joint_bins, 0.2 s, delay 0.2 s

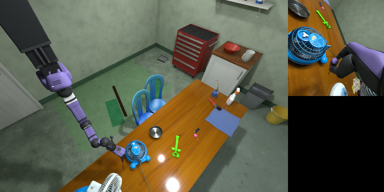R joints 5 17 94 -53 -65 9, 548 81 978, 15 -12 -98, 78 63 4, 2, tips 16 30 122, 16 62 122, 7 32 70, -8 28 65, -17 31 56. Torso joints 409. Base. Camera 967 -40 2238, -48 44 -76, 68 73 0

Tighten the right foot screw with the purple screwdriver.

133 155 88 111 139 163 0 128 128 128 128 128 128 128 128 128 128 128 128 128 128 128 128 128 128 128
